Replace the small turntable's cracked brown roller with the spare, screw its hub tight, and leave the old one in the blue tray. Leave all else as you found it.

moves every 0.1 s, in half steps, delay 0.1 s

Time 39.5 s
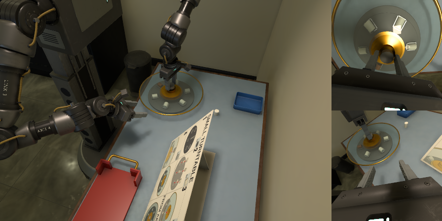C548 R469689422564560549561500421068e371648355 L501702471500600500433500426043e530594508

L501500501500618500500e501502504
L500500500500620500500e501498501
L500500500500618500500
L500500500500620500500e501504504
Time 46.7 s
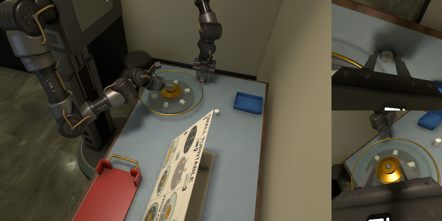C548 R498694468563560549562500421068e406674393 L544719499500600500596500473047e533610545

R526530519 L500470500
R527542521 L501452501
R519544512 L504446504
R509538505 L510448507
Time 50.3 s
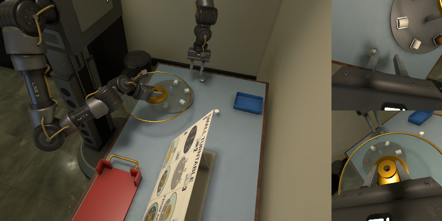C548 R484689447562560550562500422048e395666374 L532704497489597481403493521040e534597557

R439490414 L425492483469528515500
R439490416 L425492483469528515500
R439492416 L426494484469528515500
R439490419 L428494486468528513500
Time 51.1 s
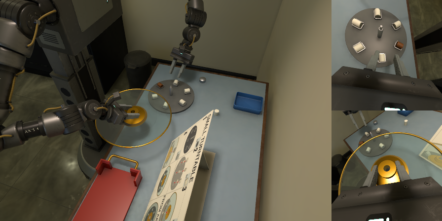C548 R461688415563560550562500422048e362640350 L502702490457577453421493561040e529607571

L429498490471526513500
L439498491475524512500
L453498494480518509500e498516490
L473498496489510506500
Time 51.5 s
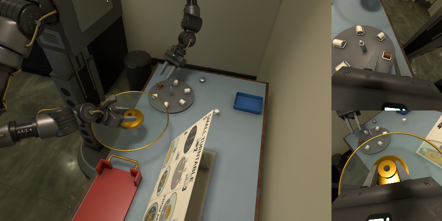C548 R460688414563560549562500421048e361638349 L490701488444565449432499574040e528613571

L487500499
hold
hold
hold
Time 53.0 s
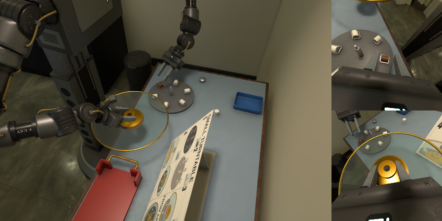C548 R460688414563560549562500421048e361638349 L487704486442563449434500575040e527616568

L489538495
L496530499
L497522500
L501514501
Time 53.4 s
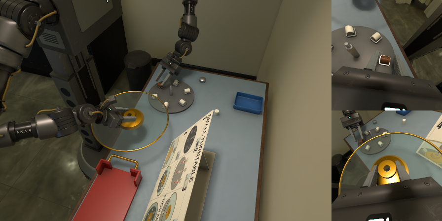C548 R460688413563559550562500421048e361638349 L485710485442563449434500575040e526620566

L500508503
R499494501
hold
L499500501500500500473
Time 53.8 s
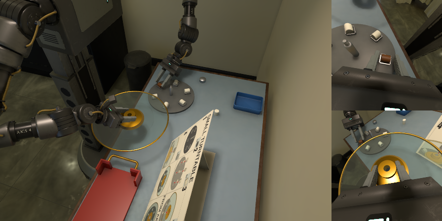C548 R460688414563559550562500421048e361638350 L485712485442563448434500575040e526621566

hold
hold
hold
hold
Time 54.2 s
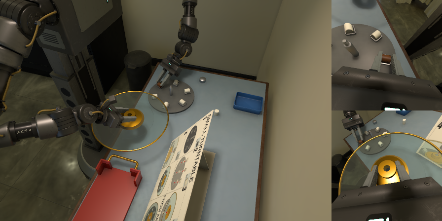C548 R460688414563559550562500421048e361638350 L485712485442563449434500575025e526621566

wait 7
L499482501
L501462501499498499500
L520440497497490500500
L544432492499482501500
L572438483497472503500
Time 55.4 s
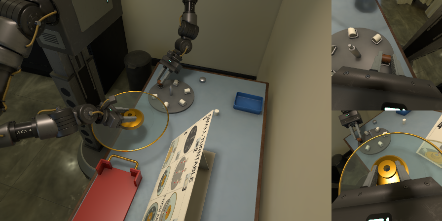C548 R460688413563559550562500421048e361638350 L488704485444563446430500572025e527615571

L590452478497464503500
L603468477497458503500
L607478478496458501500e493492521
L608484477496458501500
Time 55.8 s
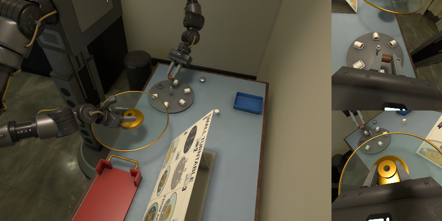C548 R460688413563559550562500421048e361638350 L503696481456561435417500556025e526612576

L611486477496456501500
L610490475497456500500
L611494474496456499500
L608496471496458499500
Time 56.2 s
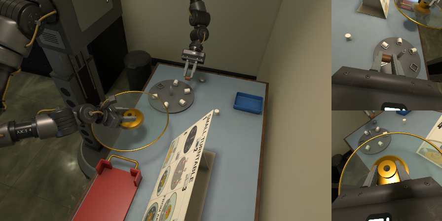C548 R460688414563559550562500421048e361638350 L527693475478559422404500527025e525613578

L608500471496458499500
L608504468497458500500
L608508465497456500500
L607512464496456499500
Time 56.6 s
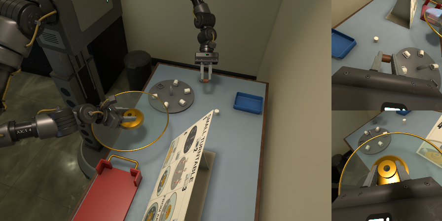C548 R460688414563559550562500421048e361638350 L546693470498557418400500503025e525616575

L605514465496456499500e506528450
L605516465496456499500
L604516464497456497500
L604516464497456497500
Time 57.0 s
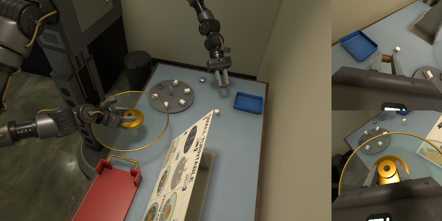C548 R460688414563559550562500421048e361638350 L570696462524555420404499471025e526624562

L600516465497458497500
L586514471499464499500
L565510479500472497500
L537504488500482497500
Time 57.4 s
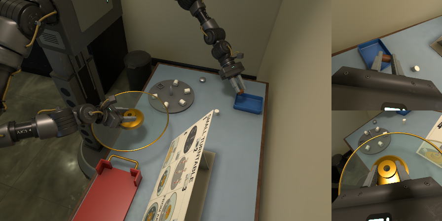C548 R460688413563559550562500421048e361638350 L588699456544553428415499447025e525629549

hold
hold
hold
L500522503
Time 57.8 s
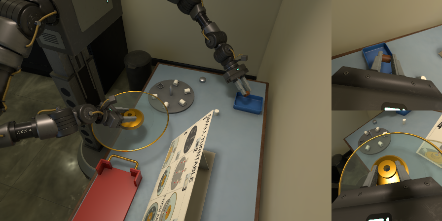C548 R460688413563559550562500421048e361638350 L591699455549553430418500443025e525630547

L500546503
L500560503
L499552501
L499540501
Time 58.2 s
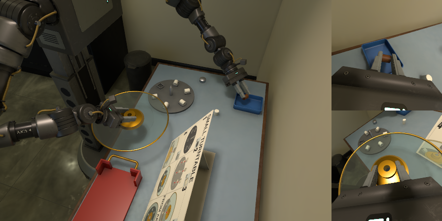C548 R460688413563559550562500421048e361638350 L592708455549553430418500443025e522636541

L497528503
L499514501
L499508501500500500511
hold
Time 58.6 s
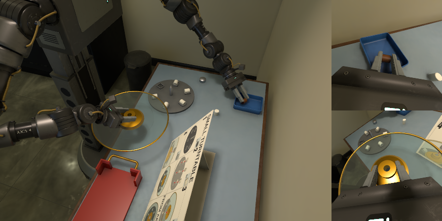C548 R460688413563559550562500421048e361638350 L591713455549553430418500443025e520638538

hold
hold
hold
hold
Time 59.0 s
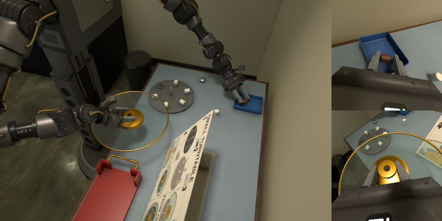C548 R460688413563559550562500421048e361638350 L591713455549553430418500443036e520639538

hold
hold
L499484501
L497466500500500500504
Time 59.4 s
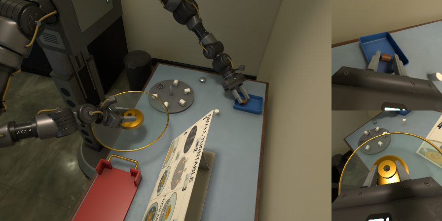C548 R460688413563559550562500421048e361638350 L591713455549553430418500443036e520639538

L487444499500504500500
L470436494500508500500
L440444484500514500500
L413466478501520501500
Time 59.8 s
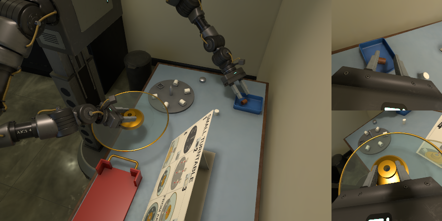C548 R460688414563559550562500421048e361638350 L588703454546553429416500445040e523633545

L396490472501522501500
L395506471501524501500
L395520471500524500500
L400524474500524500500
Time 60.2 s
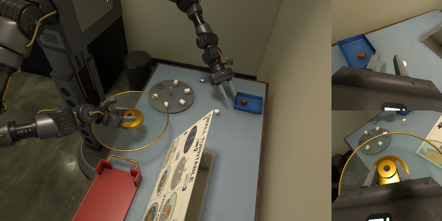C548 R460688414563559550562500421048e361638350 L569702449535554424409500458040e524631552

L415524479500520500500
L439516483500514500500
L466512492
hold
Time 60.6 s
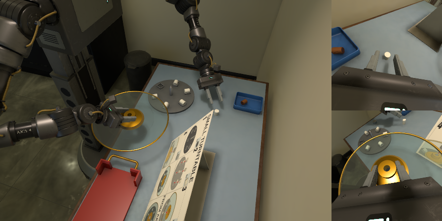C548 R460688414563559550562500421048e361638350 L553706445526554420405500469040e522634552

hold
L499498501
hold
L501506493
L508522480
L509534473500502500500
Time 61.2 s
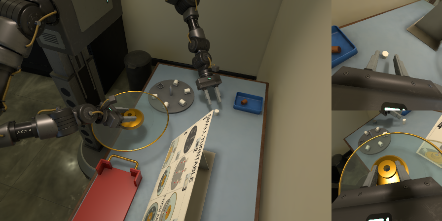C548 R460688414563559550562500421048e361638350 L553707444526554420405500469040e522635551

L508540477
L504536490
L500530497
L499518501
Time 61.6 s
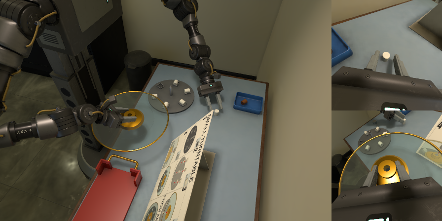C548 R460688413563559550562500421048e361638350 L555714440525555420405500470040e520639544

L500510503
hold
hold
hold
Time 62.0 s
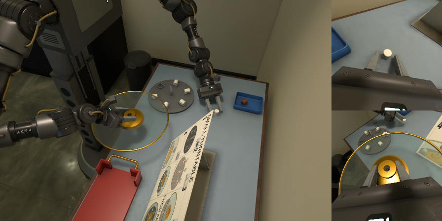C548 R460688413563559550562500421048e361638350 L555717440525554420405500470040e518640542

L499500501499500501473
hold
hold
L499498501
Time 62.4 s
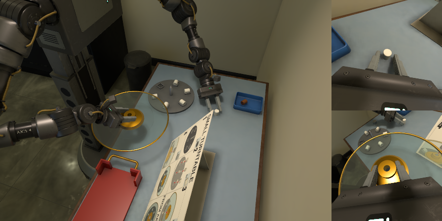C548 R460688414563559550562500421048e361638350 L555717440525554420405500470029e518641542

hold
hold
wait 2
L499478501
L497454503504498501500
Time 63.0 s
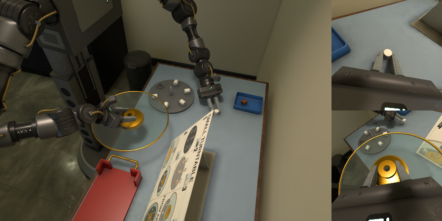C548 R460688413563559550562500421048e361638350 L555716440525554420405500470021e519640543

L493426507513496507500e540436525
L486412512523496514500
L476408519530494518500
R497492500 L465414525534494519500
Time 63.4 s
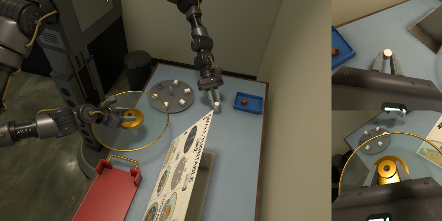C548 R460688414563559550562500421048e361638350 L553703441524563426406497467021e525630547

L455422532536492521500
L447428538537492522500
L437436545537492522500
L430442549537492522500
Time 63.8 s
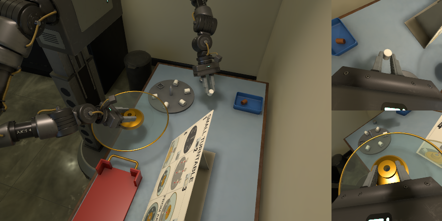C548 R460688414563559550562500421048e361638350 L544688447518581444408493461021e532614547

L426450551537492522500
L423452554539492520500
L421458557539492520500e509436447
L418462557539490520500e507424446
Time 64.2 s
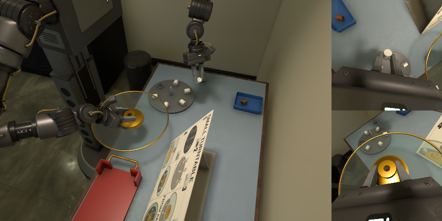C548 R460688414563559550562500421048e361638350 L530678457509594466411491454021e535601541

L413476558537490522500e503426445
L411488561539492523500e499432443
L412512560539492523500e495452439
Re497494497 L418532557537492522500e490478438
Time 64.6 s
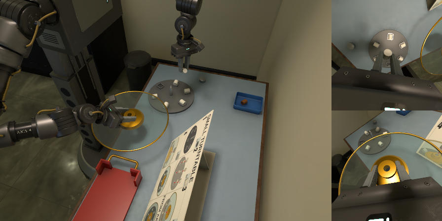C548 R460688414563559550562500421048e361638350 L514674468497599489415491447021e536588531

L425554552537490522500e490518438
L433564547537490522500e486534439
L440574542537492522500e482542435
L444576538536492521500e477550434
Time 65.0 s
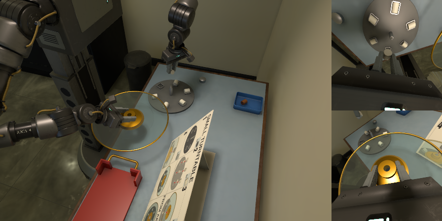C548 R460688413563559550562500421048e361638349 L500685478482597514420494440021e534588520

L446576536534492519500
L450572535533492518500
L457562531529494516500
L467548523521494512500
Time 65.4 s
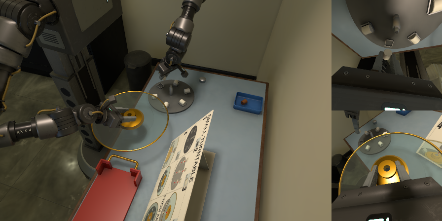C548 R460688414563559550562500421048e361638350 L489701486467587536424499435021e527604506

L479528513513496507500
L490510507
hold
hold
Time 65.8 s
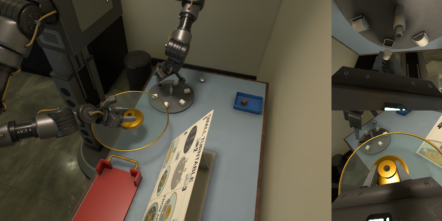C548 R460688413563559550562500421048e361638350 L486705487464584541425500433021e525608504

hold
L501520501
L501538501
L499542501
L500530500
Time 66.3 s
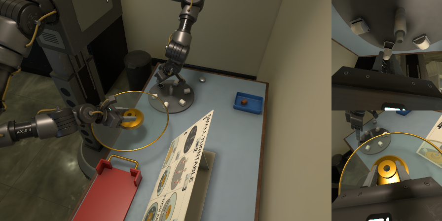C548 R460688414563559550562500421048e361638350 L487709487463584541426500433021e524611503

L500518500
L499510501499500501510
hold
hold
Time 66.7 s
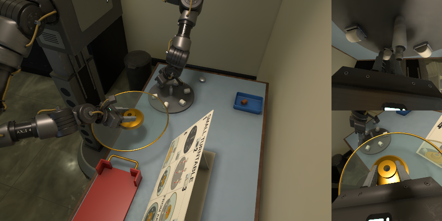C548 R460688413563559550562500421048e361638350 L487713487463584541425500433029e523613503

hold
hold
hold
L500480500
L506462503500498497521
